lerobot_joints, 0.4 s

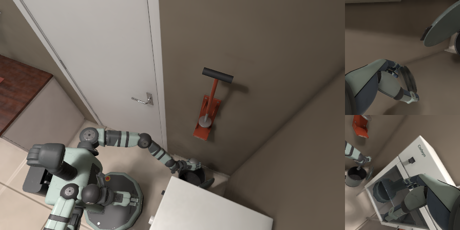R joints 167 29 81 123 79 -35 5, 337 -92 1250, 0 0 -100, 100 0 0, 81, tips 13 -10 103, 18 89 104, 3 90 105, -11 90 102. L joints 78 11 45 51 23 37 -84, 681 234 763, 32 67 -67, -90 44 0, 68, tips 12 2 104, 18 -80 106, 3 -77 105, -10 -74 102. Torso joints 749. Camera 549 -208 2261, -3 48 -88, 100 6 0
{"right_j1.pos": 167.2, "right_j2.pos": 28.6, "right_j3.pos": 81.2, "right_j4.pos": 123.3, "right_j5.pos": 79.2, "right_j6.pos": -35.2, "right_j7.pos": 5.4, "right_grip.pos": 100, "right_thumb_x.pos": 12.5, "right_thumb_y.pos": -10.3, "right_thumb_z.pos": 103.3, "right_index_x.pos": 17.8, "right_index_y.pos": 89.0, "right_index_z.pos": 104.3, "right_middle_x.pos": 3.3, "right_middle_y.pos": 89.6, "right_middle_z.pos": 105.3, "right_ring_x.pos": -10.6, "right_ring_y.pos": 89.9, "right_ring_z.pos": 102.2, "left_j1.pos": 78.1, "left_j2.pos": 11.1, "left_j3.pos": 44.7, "left_j4.pos": 50.9, "left_j5.pos": 23.5, "left_j6.pos": 37.1, "left_j7.pos": -84.4, "left_grip.pos": 84, "left_thumb_x.pos": 12.4, "left_thumb_y.pos": 1.8, "left_thumb_z.pos": 104.4, "left_index_x.pos": 17.8, "left_index_y.pos": -80.4, "left_index_z.pos": 105.5, "left_middle_x.pos": 3.3, "left_middle_y.pos": -77.0, "left_middle_z.pos": 105.1, "left_ring_x.pos": -10.4, "left_ring_y.pos": -74.4, "left_ring_z.pos": 102.0, "t1.pos": 749.2}

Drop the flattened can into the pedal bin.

{"right_j1.pos": 167.2, "right_j2.pos": 28.6, "right_j3.pos": 81.2, "right_j4.pos": 123.1, "right_j5.pos": 79.3, "right_j6.pos": -35.3, "right_j7.pos": 5.2, "right_grip.pos": 100, "right_thumb_x.pos": 12.5, "right_thumb_y.pos": -10.3, "right_thumb_z.pos": 103.3, "right_index_x.pos": 17.8, "right_index_y.pos": 89.0, "right_index_z.pos": 104.3, "right_middle_x.pos": 3.3, "right_middle_y.pos": 89.6, "right_middle_z.pos": 105.3, "right_ring_x.pos": -10.6, "right_ring_y.pos": 89.9, "right_ring_z.pos": 102.2, "left_j1.pos": 63.3, "left_j2.pos": 3.5, "left_j3.pos": 42.3, "left_j4.pos": 29.3, "left_j5.pos": 12.5, "left_j6.pos": 30.7, "left_j7.pos": -90.3, "left_grip.pos": 66, "left_thumb_x.pos": 12.0, "left_thumb_y.pos": -3.0, "left_thumb_z.pos": 104.9, "left_index_x.pos": 17.8, "left_index_y.pos": -79.7, "left_index_z.pos": 105.7, "left_middle_x.pos": 4.0, "left_middle_y.pos": -73.8, "left_middle_z.pos": 105.4, "left_ring_x.pos": -10.4, "left_ring_y.pos": -74.2, "left_ring_z.pos": 102.0, "t1.pos": 748.6}
